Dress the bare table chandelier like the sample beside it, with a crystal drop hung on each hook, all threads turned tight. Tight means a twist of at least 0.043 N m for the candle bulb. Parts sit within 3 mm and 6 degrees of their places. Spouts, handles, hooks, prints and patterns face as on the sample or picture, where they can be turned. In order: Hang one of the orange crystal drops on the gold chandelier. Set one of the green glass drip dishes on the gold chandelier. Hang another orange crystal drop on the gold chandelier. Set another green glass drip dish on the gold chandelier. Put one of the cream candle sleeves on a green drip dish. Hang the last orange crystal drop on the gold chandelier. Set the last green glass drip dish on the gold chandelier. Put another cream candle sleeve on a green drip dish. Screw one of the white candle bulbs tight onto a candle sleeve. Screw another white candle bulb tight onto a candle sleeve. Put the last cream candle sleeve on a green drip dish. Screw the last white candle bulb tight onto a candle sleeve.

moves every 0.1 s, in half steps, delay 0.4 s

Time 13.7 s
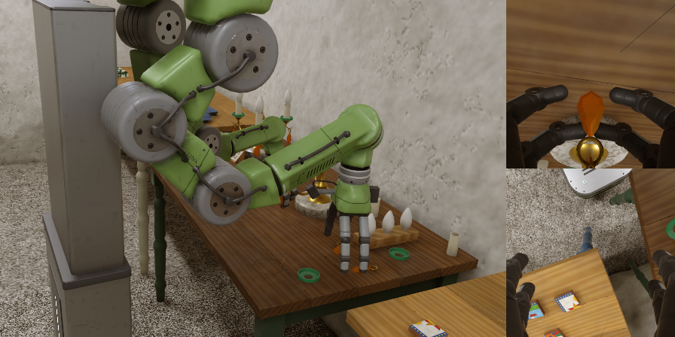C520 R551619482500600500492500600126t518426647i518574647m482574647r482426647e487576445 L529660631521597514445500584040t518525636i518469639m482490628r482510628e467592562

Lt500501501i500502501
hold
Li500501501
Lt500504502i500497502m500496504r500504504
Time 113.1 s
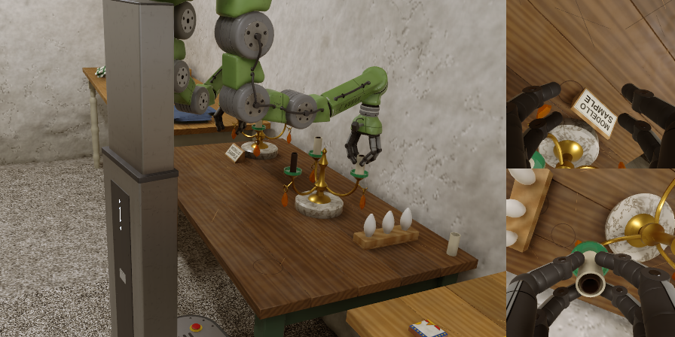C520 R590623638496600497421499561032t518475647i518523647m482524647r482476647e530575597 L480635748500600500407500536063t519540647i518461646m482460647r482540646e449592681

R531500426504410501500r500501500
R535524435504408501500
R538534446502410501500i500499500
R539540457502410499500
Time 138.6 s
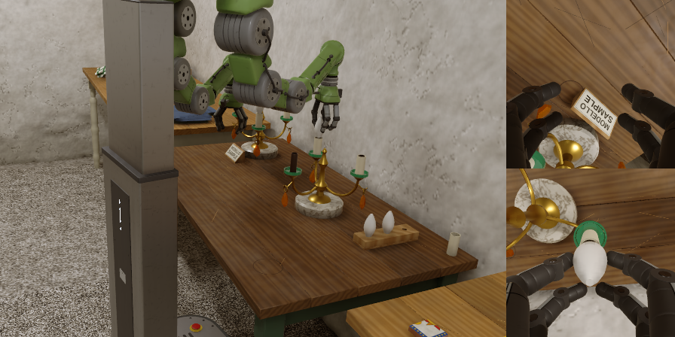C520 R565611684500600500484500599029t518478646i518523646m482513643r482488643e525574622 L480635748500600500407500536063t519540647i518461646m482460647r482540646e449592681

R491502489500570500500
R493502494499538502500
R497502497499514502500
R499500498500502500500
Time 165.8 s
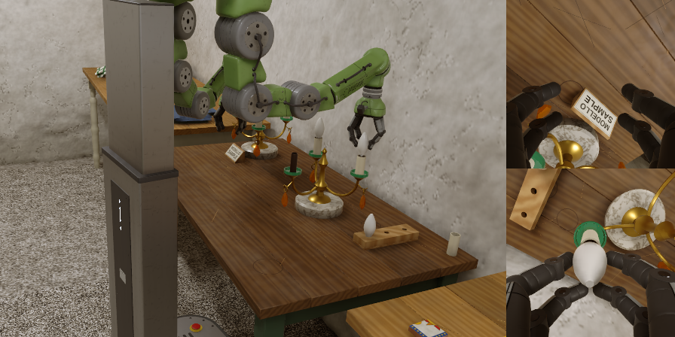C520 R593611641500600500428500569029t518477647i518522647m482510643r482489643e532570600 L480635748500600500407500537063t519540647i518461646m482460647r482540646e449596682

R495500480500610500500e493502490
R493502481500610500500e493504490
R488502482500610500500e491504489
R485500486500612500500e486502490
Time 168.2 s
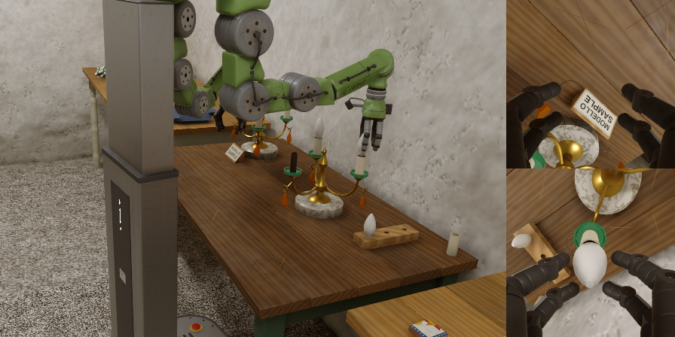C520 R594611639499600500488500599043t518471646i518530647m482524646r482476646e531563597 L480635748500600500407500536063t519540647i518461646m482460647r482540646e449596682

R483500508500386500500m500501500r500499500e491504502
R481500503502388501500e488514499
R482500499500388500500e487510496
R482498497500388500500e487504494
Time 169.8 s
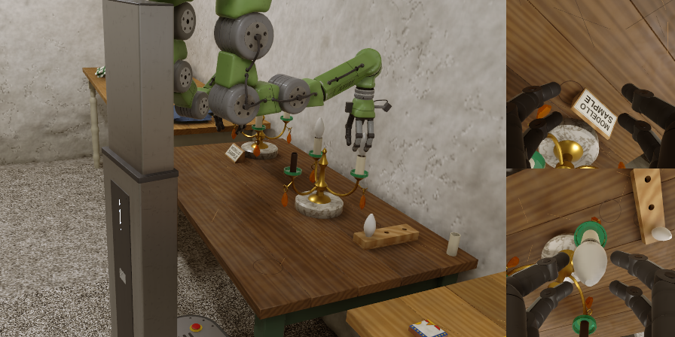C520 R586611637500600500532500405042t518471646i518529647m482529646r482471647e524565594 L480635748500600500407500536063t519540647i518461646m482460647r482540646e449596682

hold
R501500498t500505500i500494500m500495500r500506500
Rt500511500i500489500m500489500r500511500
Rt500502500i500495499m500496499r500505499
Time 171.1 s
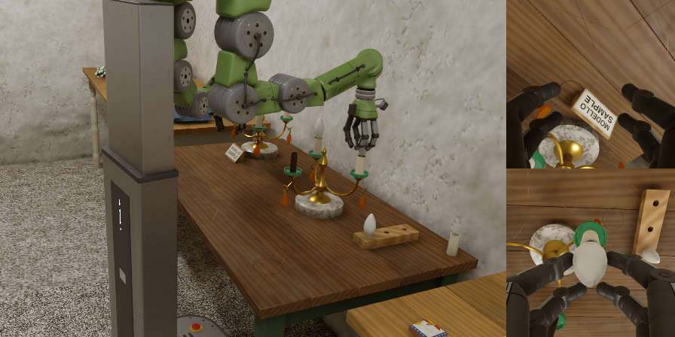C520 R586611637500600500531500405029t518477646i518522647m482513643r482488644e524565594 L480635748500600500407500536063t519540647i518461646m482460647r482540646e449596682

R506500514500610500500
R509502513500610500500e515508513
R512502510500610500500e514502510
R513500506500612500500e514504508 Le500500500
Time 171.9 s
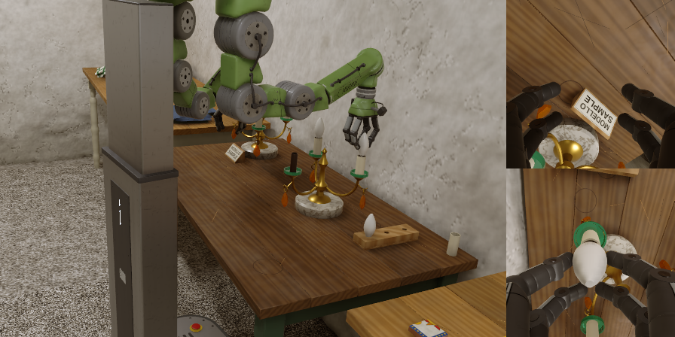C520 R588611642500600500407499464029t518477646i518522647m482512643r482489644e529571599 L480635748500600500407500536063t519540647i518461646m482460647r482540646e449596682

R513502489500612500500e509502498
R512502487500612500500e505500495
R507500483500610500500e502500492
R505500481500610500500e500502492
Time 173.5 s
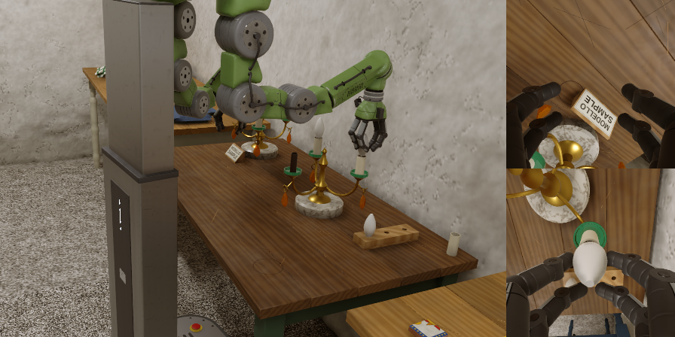C520 R591612634500600500597500525029t518477646i518522647m482512643r482489644e529572595 L480635748500600500407500537063t519540647i518461646m482460647r482540646e449595681

hold
R501500498500484500500t500503499i500494498
R504500501500462500500t500499500i500499500
R507500504500430500500i500501500m500501500r500499500
R511502505500402500500t500498500i500502500m500502500r500498500
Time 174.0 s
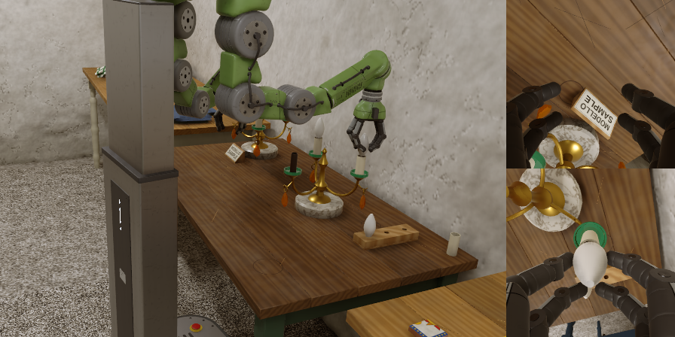C520 R591612634500600500599500514029t518477646i518523647m482512643r482489644e528572595 L480635748500600500407500536063t519540647i518461646m482460647r482540646e449595681

R512500510500390500500t500498500i500502500m500503500r500497500e507472504 Le500502500
R509500511500386500500t500497500i500502500m500504500r500496500e507468506 Le500504500
R506498514500388500500t500495500i500504500m500511502r500488502
R502500515502388501500t500497500m500512502r500487502
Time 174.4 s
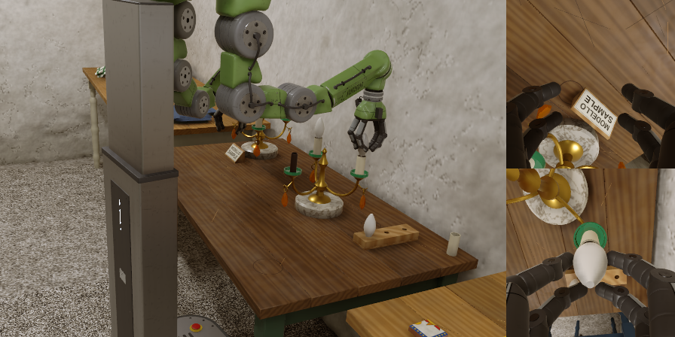C520 R592612634500600500586500550032t518476646i518524647m482513643r482488644e530570595 L480635748500600500407500536063t519540647i518461646m482460647r482540646e449595681

R500498516502388499500m500511502r500489502
R496500515501388498500r500493501
R492500512500388500500m500504501
R489500511500388500500r500498501
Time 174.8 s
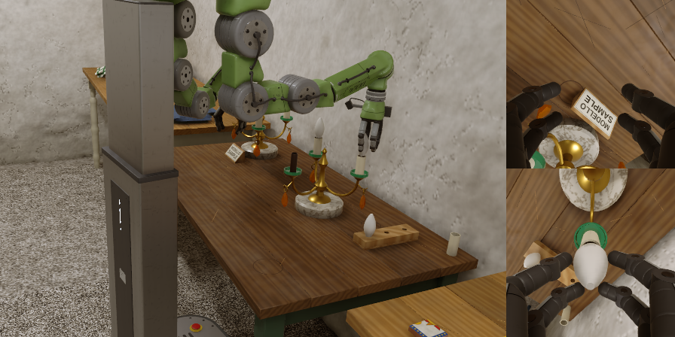C520 R594612637499600500519500598040t518472646i518528647m482520644r482481645e531564597 L480635748500600500407500537063t519540647i518461646m482460647r482540646e449596682

R487498511500388500500e491496502
R483500508500388500500e491504502
R482500503500388500500e488508499
R482500499500388500500e487508496
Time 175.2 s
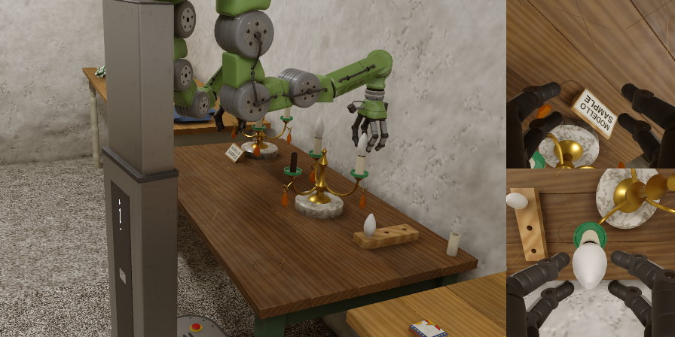C520 R594612641500600500439500579042t518471646i518529647m482528646r482472646e530560598 L480635748500600500407500536063t519540647i518461646m482460647r482540646e449596682

R482500497500388500500e487506494
R481500495502388501500e486506492
R482500491502388501500e486508490
R485500486500388500500e488510490
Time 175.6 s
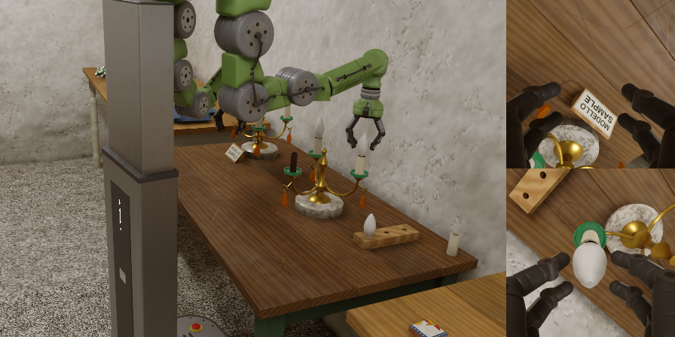C520 R590612642500600500400500497042t518471646i518529647m482529646r482471647e528561598 L480635748500600500407500537063t519540647i518461646m482460647r482540646e449596682

R490500483500388500500e492512492
R492500483500386500500e492512492
R495500482500386500500e494508492
R499500481500390500500e496510493 Le500498500
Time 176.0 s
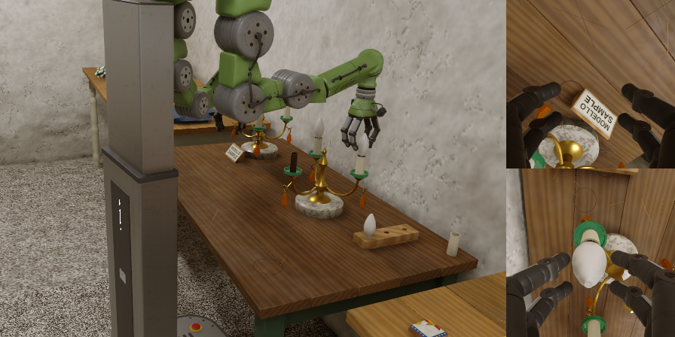C520 R587612641500600500428500430042t518471646i518529647m482529646r482471647e525563596 L480635748500600500407500536063t519540647i518461646m482460647r482540646e449596682

R502500484500402500500e498502493
R501500488500420500500e499502496
R500500492500452500500e501504498
hold
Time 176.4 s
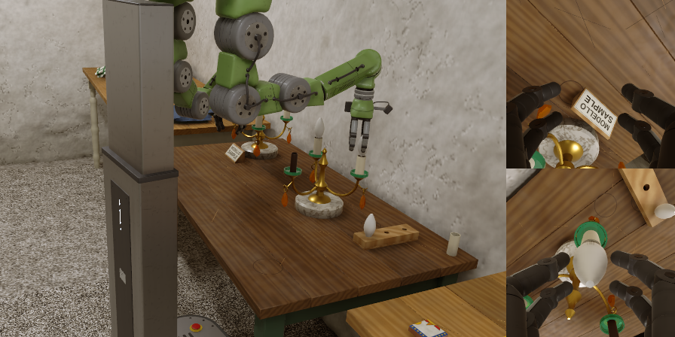C520 R586612638500600500505500400042t518471646i518529647m482529646r482471647e524565594 L480635748500600500407500536063t519540647i518461646m482460647r482540646e449596682

hold
hold
Rt500502501i500496500m500498501r500503500
Rt500508501i500491500m500492501r500509500
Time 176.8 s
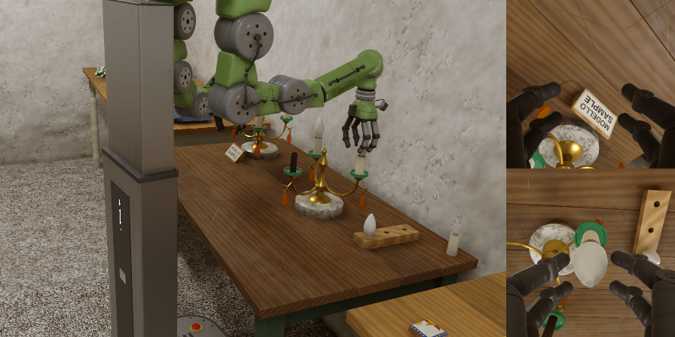C520 R586612636500600500551500414042t518471646i518529647m482529646r482471647e524566594 L480635748500600500407500536063t519540647i518461646m482460647r482540646e449596682

Rt500503500i500498499m500498500r500502499
Rt500505498i500492498m500492498r500508498
Rt500508497i500487496m500488496r500512496
Rr500512497
R498500499500504500500
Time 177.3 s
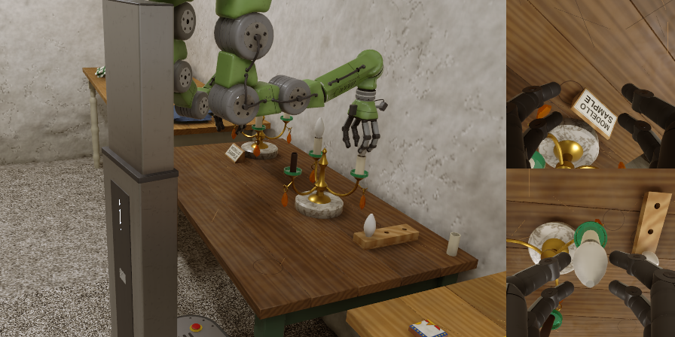C520 R586612636500600500551500414032t518476647i518524647m482524647r482477647e524566594 L480635748500600500407500536063t519540647i518461646m482460647r482540646e449596682

R497500503500524500500
R496500505500548500500m500499500r500501500
R495500509500570500500
R496500513501586498500
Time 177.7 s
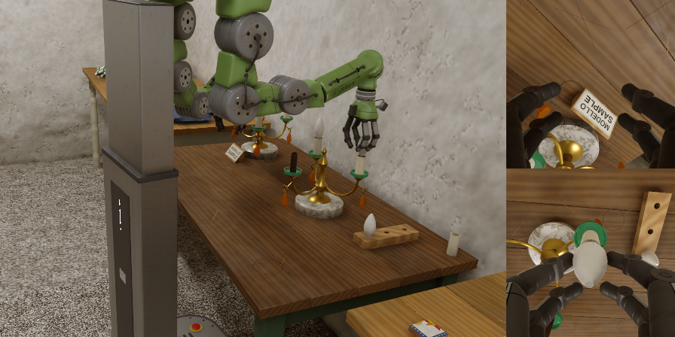C520 R586612636500600500550500414029t518477646i518522646m482514644r482487643e524566594 L480635748500600500407500536063t519540647i518461646m482460647r482540646e449596682

R498500514501594498500
R501500513500596500500
R505500512500596500500
R507500510500594500500e512504510
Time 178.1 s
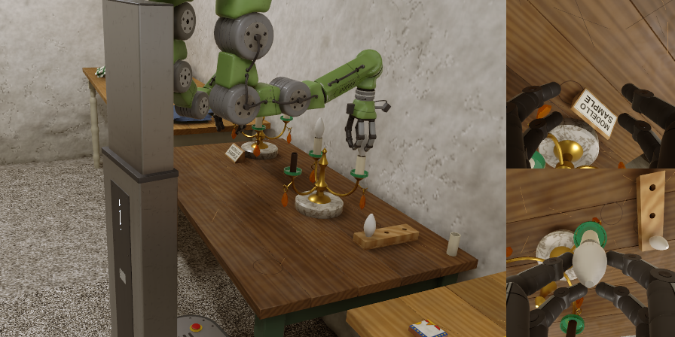C520 R586612638500600500511500401029t518477646i518522646m482513643r482488643e525569595 L480635748500600500407500536063t519540647i518461646m482460647r482540646e449596682

R508500508500594500500e510496509
R510502507500596500500e512502510 Le500498500
R511502505500596500500e512502508
R512500501500594500500e511504505 Le500498500
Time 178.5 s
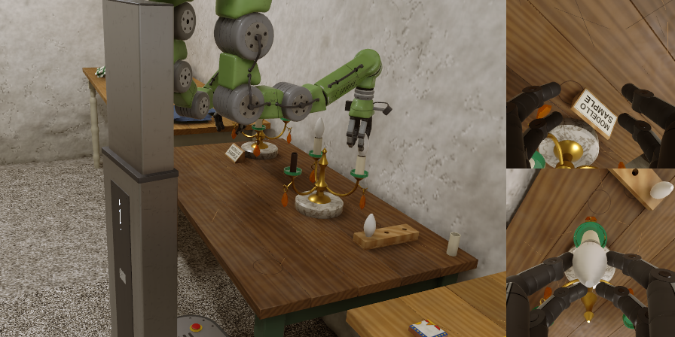C520 R586612641500600500443500418029t518477646i518522646m482513643r482488643e527571598 L480635748500600500407500536063t519540647i518461646m482460647r482540646e449596682

R513500499500594500500e509502505
R513502497501596498500e510502503 Le500498500
R512502493500596500500e506498500
R511500491500596500500
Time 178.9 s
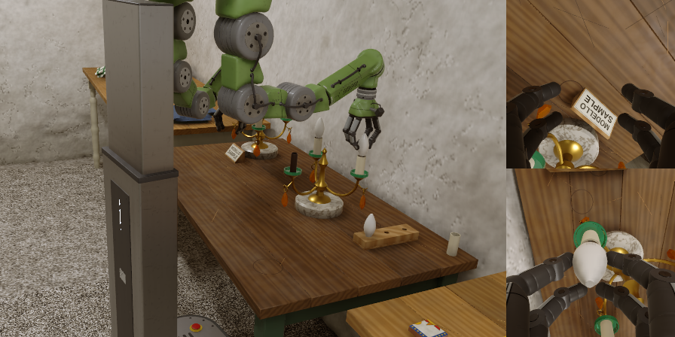C520 R589612642500600500403500475029t518477646i518522646m482513643r482488643e530571599 L480635748500600500407500537063t519540647i518461646m482460647r482540646e449596682

R511502491500596500500e507502498
R508500488500596500500e503502497
R506500485500596500500e502502494
R504502485500594500500e500500494
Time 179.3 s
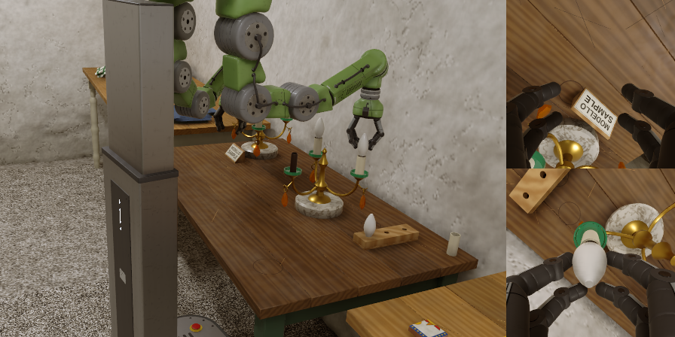C520 R592612642500600500411500545029t518477646i518522646m482513643r482488643e532571600 L480635748500600500407500536063t519540647i518461646m482460647r482540646e449596682

R500500484500594500500e496498491
R499500483500596500500e496504493
R496500484500596500500e494504492
R494500484500594500500e492500492
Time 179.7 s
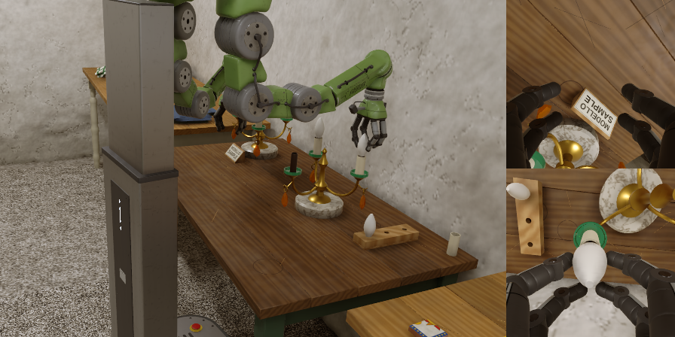C520 R594612640500600500463500593029t518477646i518522646m482513643r482488643e533571599 L480635748500600500407500536063t519540647i518461646m482460647r482540646e449596681

R492500485500594500500e492502492
R489500487500596500500e492504492
R487500488500596500500e490504491
R486500492500592500500e488500492
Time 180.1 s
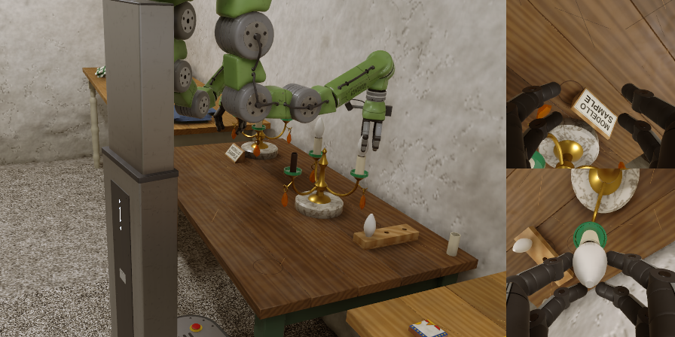C520 R594612637500600500533500594029t518477646i518522646m482513643r482488643e532572597 L480635748500600500407500536063t519540647i518461646m482460647r482540646e449595681

R487500494500580500500e491502495
R489500495500560500500e495506496
R492500498500534500500e498506499
Re500502500
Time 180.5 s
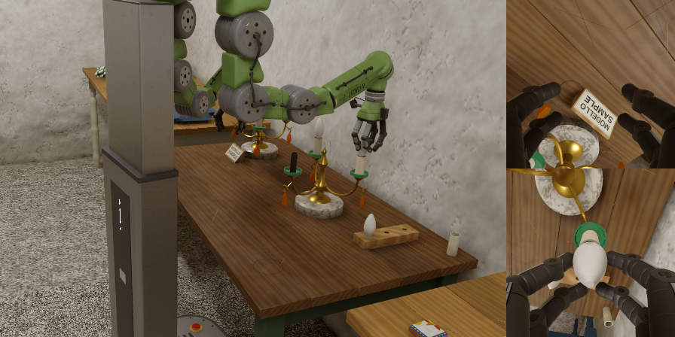C520 R593612634500600500587500550029t518477646i518522646m482513643r482488643e530572595 L480635748500600500407500537063t519540647i518461646m482460647r482540646e449595681

R499500498500502500500
hold
hold
hold
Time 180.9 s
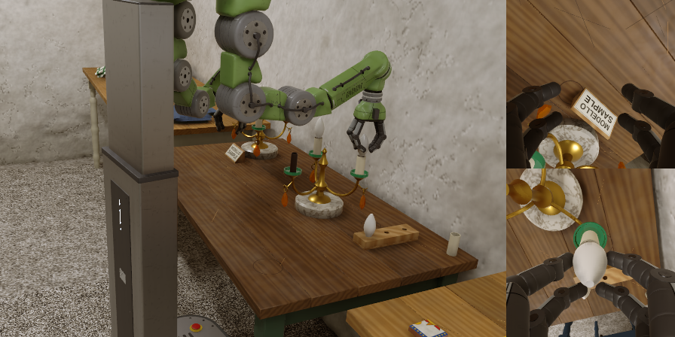C520 R591612634500600500599500515029t518477646i518523646m482513643r482488643e529573595 L480635748500600500407500536063t519540647i518461646m482460647r482540646e449595681

hold
R497500495
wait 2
R495502496500516500500
R493502496500532500500
R492500498500538500500
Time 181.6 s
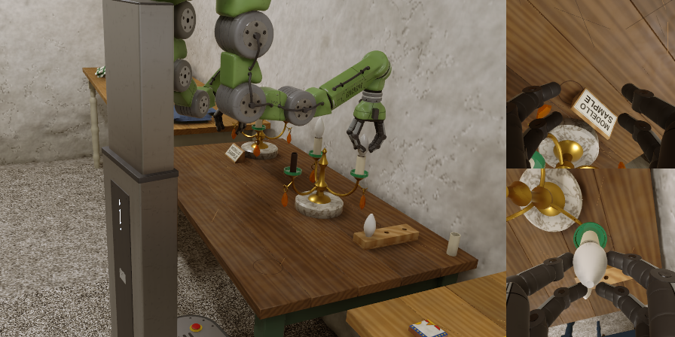C520 R591612634500600500599500515029t518477646i518523646m482513643r482488643e529573595 L480635748500600500407500536063t519540647i518461646m482460647r482540646e449595681

R492500498500534500500
R496500501500522500500
hold
hold
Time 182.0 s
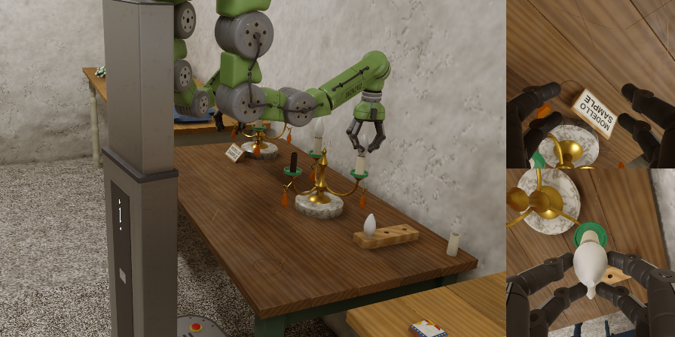C520 R590612633500600500600500500030t518477646i518523646m482513643r482488643e528575595 L480635748500600500407500536063t519540647i518461646m482460647r482540646e449595681

hold
R498500499500502500500t500504499i499494498
Rt499500500i500499500
R498492499t500499500i500501500m500501500r500499500
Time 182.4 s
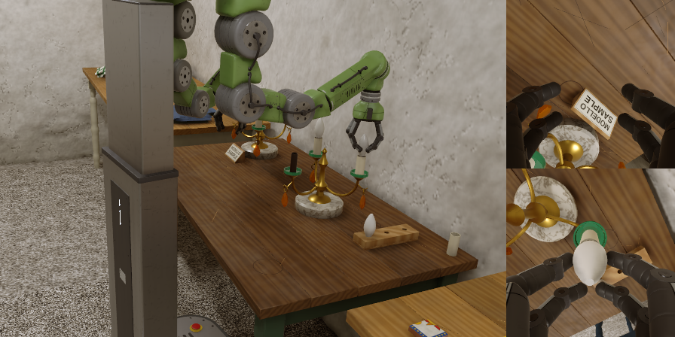C520 R590612633500600500599500487029t518477646i518523646m482513643r482488643e528575595 L480635748500600500407500537063t519540647i518461646m482460647r482540646e449595681

R498478499t500498500i500502500m500502500r500498500
R499460498t501498500i500502500m500503500r500497500
R502446492500496500500t500497500i500503500m500504500r500496500e501448498 Le500502500
R518442466500470500500t500492500i500508500m500514502r500485502
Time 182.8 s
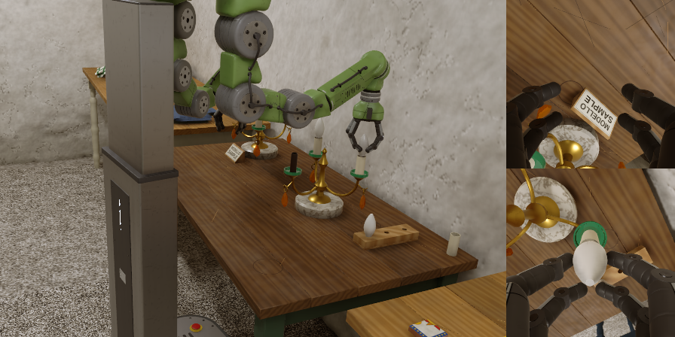C520 R590611633500600500599500486032t517476646i518524647m482513643r482488643e528575595 L480635748500600500407500536063t519540647i518461646m482460647r482540646e449595681

R536452439500440500500t500494500i500506500m500515503r500485503
R544486425500420500500r500486502
R547516422500410500500i500502500m500507501r500492501
R546540425500406500500r500496501
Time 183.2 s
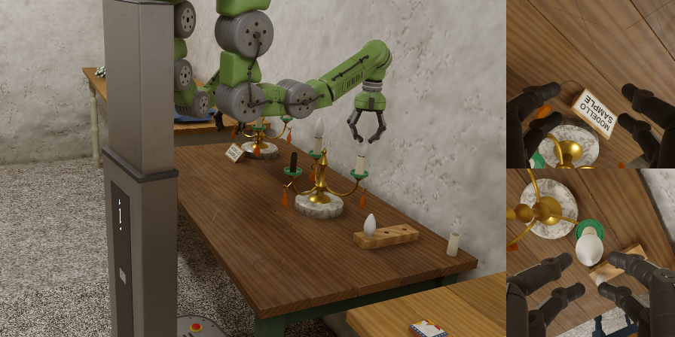C520 R591601631500600500600500495039t518472647i518527647m482518644r482483644e529565594 L480635748500600499407500536063t519540647i518461646m482460647r482540646e449595682

R542550433501406498500m500502500e511506474 Le500502500
R539560434501408498500
R537562435501416498500
R528552450499440498500
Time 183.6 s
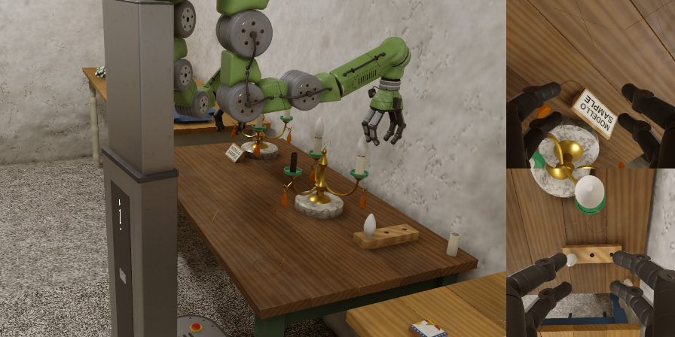C520 R603604613499600500577500563048t518468646i518532647m482531646r482469646e533561588 L480635748500600500407500536063t519540647i518461646m482460647r482540646e449596682

R518536466499464498500
R507518481
R502506494500496500500
hold
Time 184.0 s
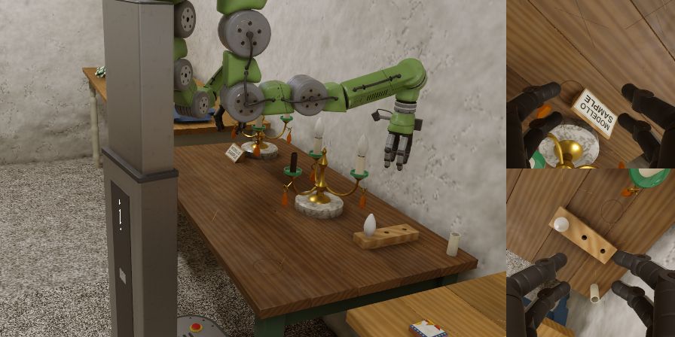C520 R610616601500600500534500594048t518468646i518532647m482531646r482468647e536564583 L480635748500600500407500536063t519540647i518461646m482460647r482540646e449596682

hold
hold
hold
B502498505
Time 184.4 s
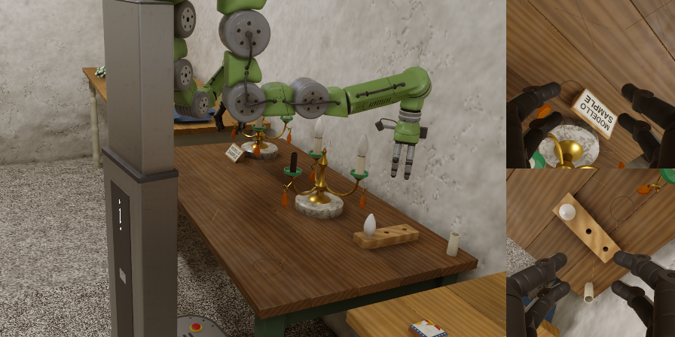C520 R611617600500600500530500595048t518468646i518532647m482531646r482468647e536565582 L480635748500600500407500536063t519540647i518461646m482460647r482540646e449596682

B506491519
B512482537
B516476549
B517476551
B514481541
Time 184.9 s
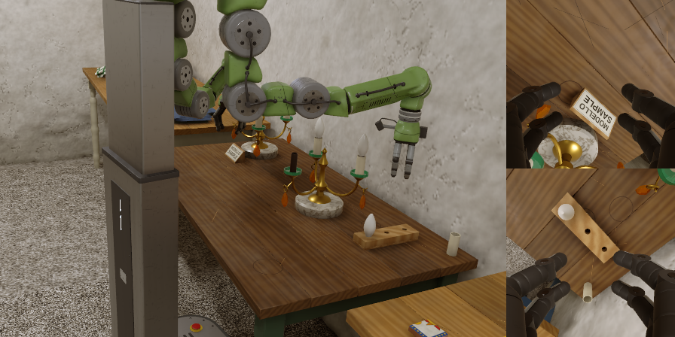C520 R612617603500600500528500596048t518468646i518532647m482531646r482468647e538565584 L478635748500600500406500534063t519540647i518461646m482460647r482540646e449596681

B507489523
hold
hold
hold
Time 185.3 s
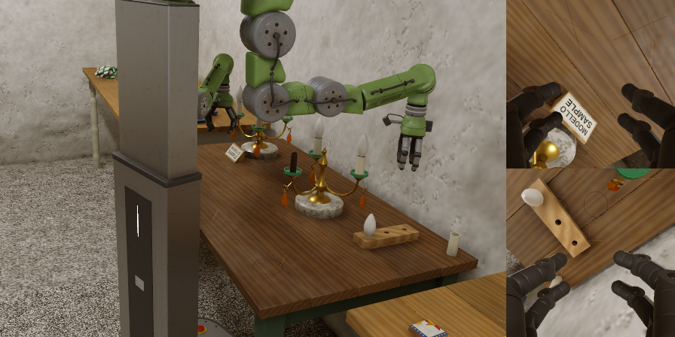C520 R623618622499600500514500599048t518468646i518532647m482531646r482468647e551565593 L469635747500600500402500521063t519540647i518461646m482460647r482540646e449596677

hold
hold
hold
hold
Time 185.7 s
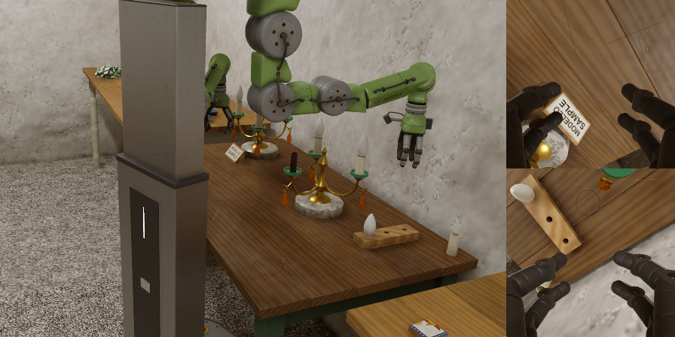C520 R621617624500600500513500599048t518468646i518532647m482531646r482468647e552565594 L467635747500600500402500520063t519540647i518461646m482460647r482540646e449596676

hold
R497500497 L496502499
R499512498e500512500 L498512499e500512500
R500528500e500528500 L501528498e500528500
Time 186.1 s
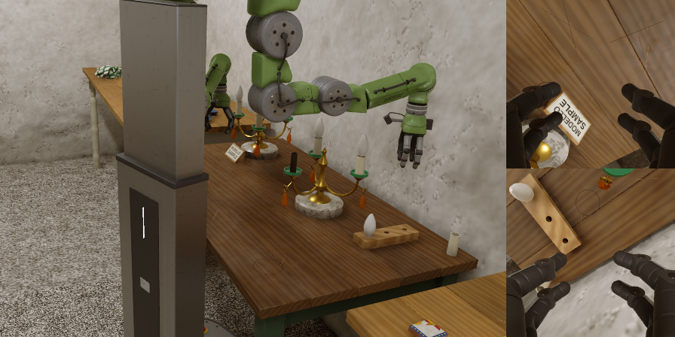C520 R622618624500600500513500599048t518468646i518532647m482531646r482468647e552565594 L468635747500600500402500520063t519540647i518461646m482460647r482540646e449596676

R500540500e500538500 L501538498e500538500
R498538499e500538500 L500538500e500538500
R499528498e500530500 L498528499e500530500
hold
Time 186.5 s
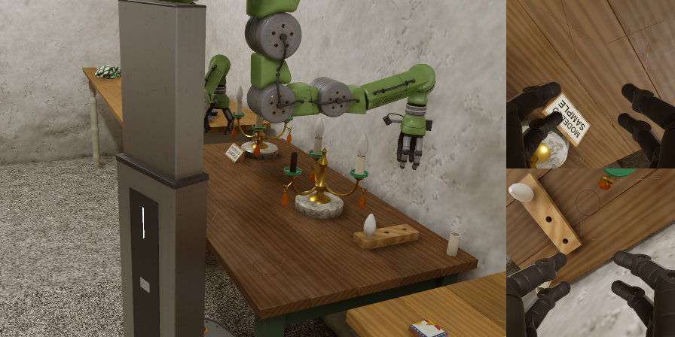C520 R622620624500600500513500599048t518468646i518532647m482531646r482468647e552568594 L467638747500600500402500520063t519540647i518461646m482460647r482540646e449599676

hold
L499500498
hold
hold
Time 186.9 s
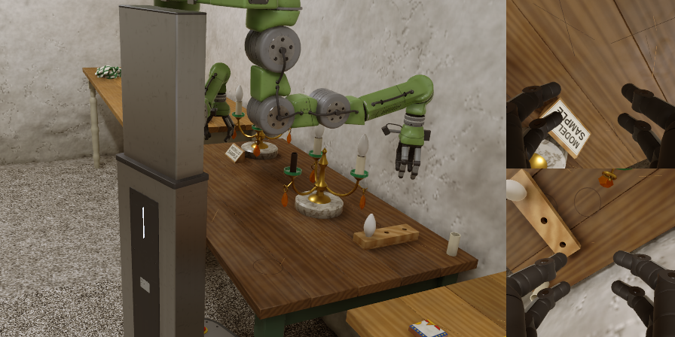C520 R622626624500600500513500599048t518468646i518532647m482531646r482468647e552574594 L467644747500600500402500520063t519540647i518461646m482460647r482540646e449605676

R511510482500498500500t501503500i500497500m500498500r500503500
R527520462500494500500i500495499m500496499r500505499
R546530438500488500500t500502500i500498500m500499500r500502500
R559538421500484500500t500502500i500497500m500497500r500504500
R566542412501480498500t500501500i500500501m500500501r500499500
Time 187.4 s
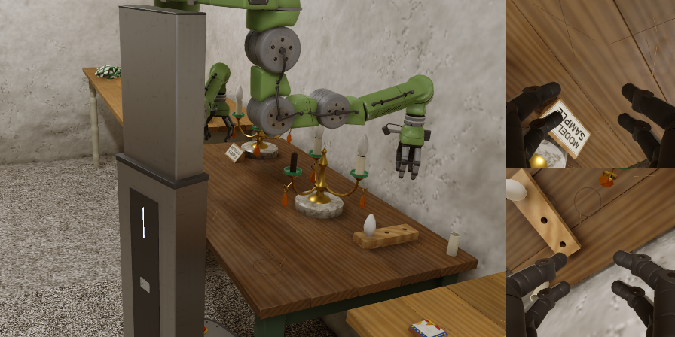C520 R623627623500600500513500599048t518468646i518532647m482531646r482468647e553574593 L467644747500600500402500520063t519540647i518461646m482460647r482540646e449605676

R567544409501478498500
R566544410501478498500i500501500
R566546412499478498500
R557550422499482498500
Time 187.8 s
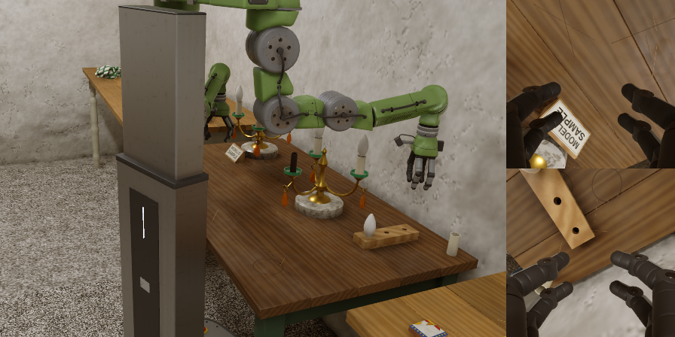C520 R634634609499600500503500600041t518471647i518528646m482529646r482472646e561574589 L467644747500600500402500520063t519540647i518461646m482460647r482540646e449605676

R544552440499486498500
R527548464
R510536486501496496500
R501520498
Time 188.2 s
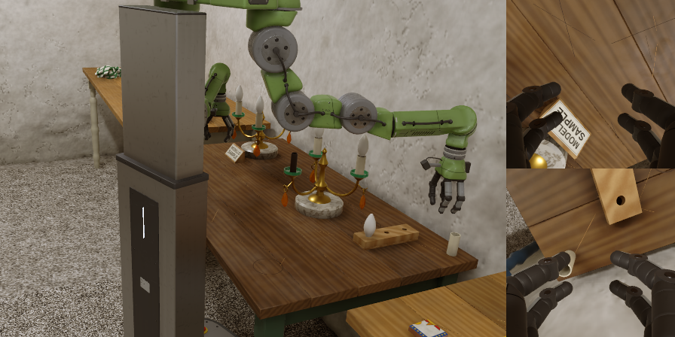C520 R648644591499600500487500599041t519472647i518529647m482529647r482471646e574573582 L467644747500600500402500520063t519540647i518461646m482460647r482540646e449605676

hold
hold
hold
hold
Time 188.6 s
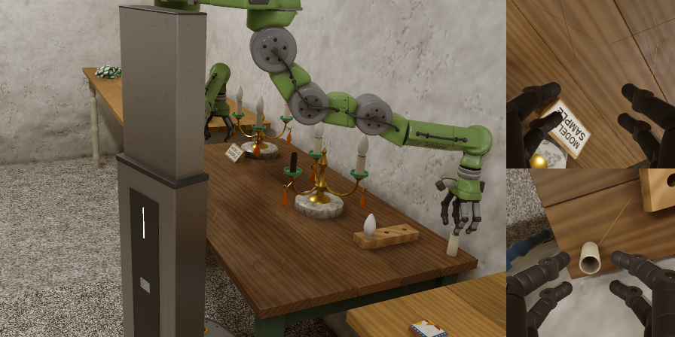C520 R653653584499600500481499598041t519472647i518529647m482529647r482471646e578573580 L468644747500600500402500520063t519540647i518461646m482460647r482540646e449605676

hold
hold
R498500501
hold
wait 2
